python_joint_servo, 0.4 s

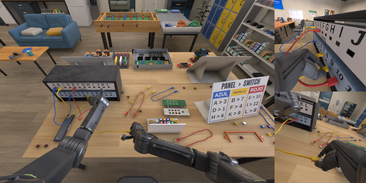R joints 21 23 -73 110 -10 -72 98, 386 39 102, 7 40 -91, 98 -18 -1, 2, tips 13 30 104, 13 52 105, 6 38 53, -8 36 47, -19 36 43. L joints 28 10 -18 57 -38 -60 137, 649 314 93, 71 2 -71, 4 -100 0, 3, tips 12 -27 104, 13 -49 106, 6 -38 53, -9 -36 47, -18 -35 43. Torso joints 923. Base. Head 0 48. Camera 130 1 742, 67 0 -74, 0 -100 0
right.servo_j([0.372, 0.398, -1.273, 1.927, -0.170, -1.249, 1.712])
right.gripper.move(0.002)
right.move_thumb(0.013, 0.030, 0.104)
right.move_index(0.013, 0.052, 0.105)
right.move_middle(0.006, 0.038, 0.053)
right.move_ring(-0.008, 0.036, 0.047)
right.move_little(-0.019, 0.036, 0.043)
left.servo_j([0.485, 0.167, -0.315, 1.002, -0.659, -1.046, 2.392])
left.gripper.move(0.003)
left.move_thumb(0.012, -0.027, 0.104)
left.move_index(0.013, -0.049, 0.106)
left.move_middle(0.006, -0.038, 0.053)
left.move_ring(-0.009, -0.036, 0.047)
left.move_little(-0.018, -0.035, 0.043)
torso.move(0.923)
base.move(0.000, 0.000, 0.000)
head.move(-0.001, 0.839)

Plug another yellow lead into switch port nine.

right.servo_j([0.374, 0.397, -1.272, 1.925, -0.167, -1.247, 1.711])
right.gripper.move(0.000)
right.move_thumb(0.013, 0.043, 0.099)
right.move_index(0.016, 0.039, 0.100)
right.move_little(-0.018, 0.036, 0.043)
left.servo_j([0.508, 0.159, -0.319, 0.957, -0.666, -1.029, 2.406])
left.gripper.move(0.000)
left.move_thumb(0.017, -0.052, 0.094)
left.move_index(0.018, -0.024, 0.094)
